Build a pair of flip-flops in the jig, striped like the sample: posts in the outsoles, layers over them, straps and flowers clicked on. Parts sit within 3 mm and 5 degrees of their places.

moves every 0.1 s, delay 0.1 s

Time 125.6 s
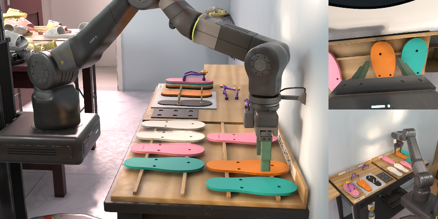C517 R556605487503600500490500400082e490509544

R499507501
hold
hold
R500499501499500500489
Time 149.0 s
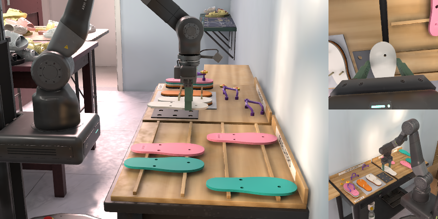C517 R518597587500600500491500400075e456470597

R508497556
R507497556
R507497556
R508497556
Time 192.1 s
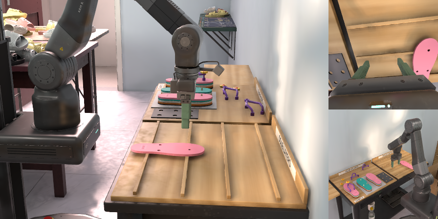C517 R513601544500600500490500401082e461473574

R492502448
R492502452
R493502459
R495502471
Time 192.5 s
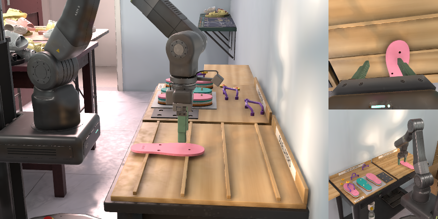C517 R510602522500600500490500401082e463477563

R497502482
R498501492
hold
hold
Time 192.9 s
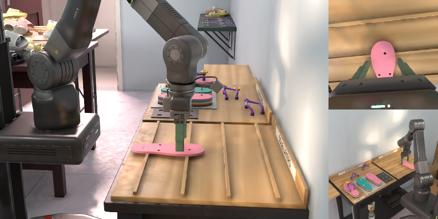C517 R509603515500600500490500400082e463478560

hold
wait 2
R500499502
hold
hold
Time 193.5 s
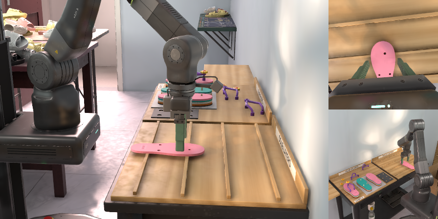C517 R510603516500600500490500401082e463478561

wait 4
R499504500500499500500
R499509500
R499510500
R499508500
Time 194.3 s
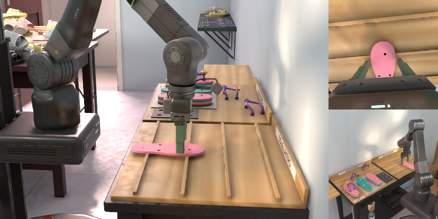C517 R510605515499600500491500400082e465479560

hold
R499501501
hold
R499499501500500499489
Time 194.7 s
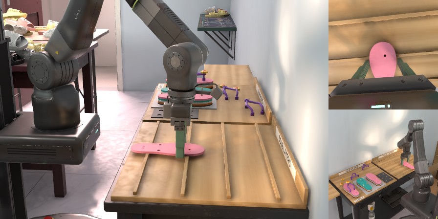C517 R509607515499600500491500400082e466480559

hold
hold
hold
hold
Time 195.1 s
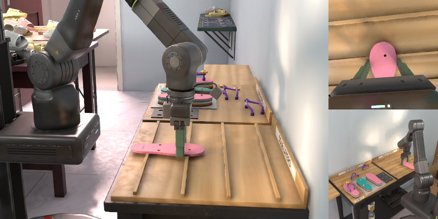C517 R509607515500600500491500400075e465479559

hold
R499499501500500500494
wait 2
R501494510
R502488522
R504486538
R506488549
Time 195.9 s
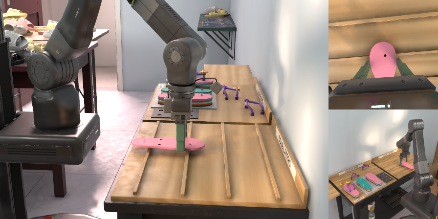C517 R510603524500600500491500400075e463476565

R507491556
R507493557
R507494556
R507494556
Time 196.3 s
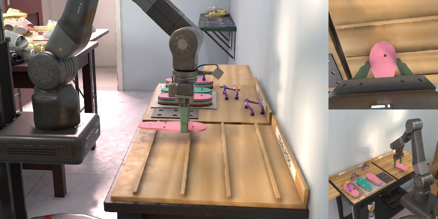C517 R514600548500600499491499400075e460472578

R506495557
R506495557
R507496556
R507496556
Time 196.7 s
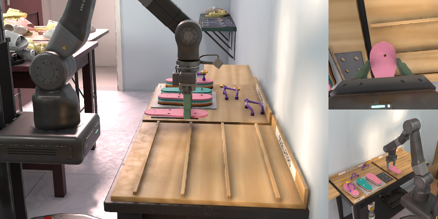C517 R517598572500600499491499400075e458470589

R507496556
R507495556
R508496556
R508496556
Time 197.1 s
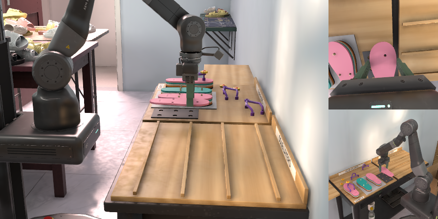C517 R520597596500600499491499400075e457470599

R507496556
R507496556
R507496556
R507497556
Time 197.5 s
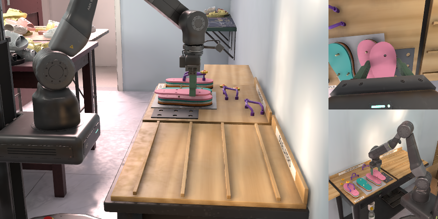C517 R523595620500600499491499400075e457472609

R507498556501499500500
R507499555
R506501550501500500500
R505504543
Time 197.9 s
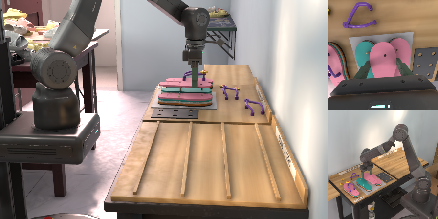C517 R526595643500600499491499400075e460476620

R504506530
R502508517
R500505506
hold
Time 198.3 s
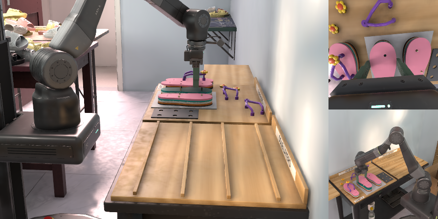C517 R527598652500600500491500400075e462480625

hold
hold
R500499500
hold
hold
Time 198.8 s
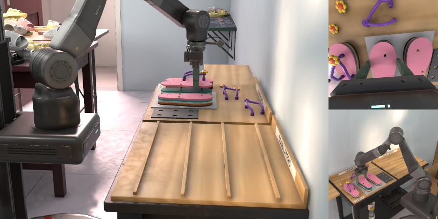C517 R528598653500600500491500400075e462480625

hold
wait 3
R499499497
hold
hold
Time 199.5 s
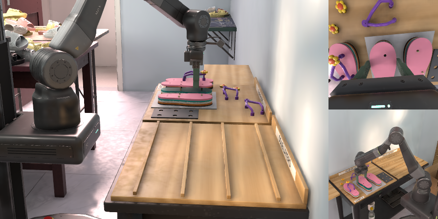C517 R528598652500600500491500400075e462480625

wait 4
R498501499
R498503500
R499505500
R499506499
